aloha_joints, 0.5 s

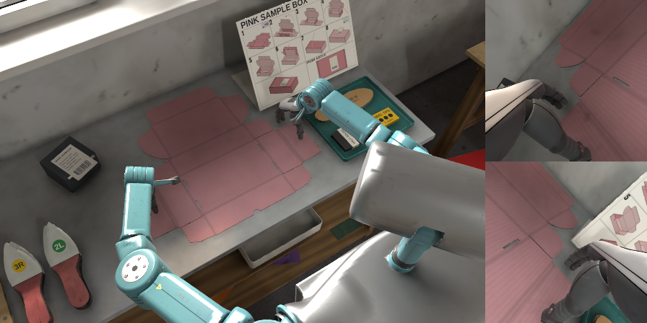R joints 61 17 -36 48 33 -63 10, 667 -248 810, -14 -1 -99, 99 7 -14, 85, tips 15 -3 124, 21 97 125, 4 97 125. L joints 73 26 -76 51 59 -52 26, 665 242 810, -14 1 -99, -99 6 14, 85, tips 15 3 125, 21 -97 126, 4 -97 125. Torso joints 293. Base. Camera -29 344 1931, 49 -29 -82, -51 -86 0
[1.281, 0.452, -1.318, 0.884, 1.023, -0.904, 0.446, 0.89, 0.015, 0.003, 0.125, 0.021, -0.097, 0.126, 0.004, -0.097, 0.125, 1.062, 0.299, -0.626, 0.845, 0.577, -1.100, 0.169, 0.89, 0.015, -0.003, 0.124, 0.021, 0.097, 0.125, 0.004, 0.097, 0.125, 0.293, 0.000, 0.000, 0.000]

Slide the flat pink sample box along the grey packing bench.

[1.269, 0.462, -1.337, 0.903, 1.017, -0.884, 0.470, 0.89, 0.015, 0.003, 0.125, 0.021, -0.097, 0.126, 0.004, -0.097, 0.125, 1.036, 0.306, -0.626, 0.864, 0.571, -1.088, 0.178, 0.89, 0.015, -0.004, 0.124, 0.021, 0.097, 0.125, 0.004, 0.097, 0.125, 0.294, 0.000, 0.000, 0.000]
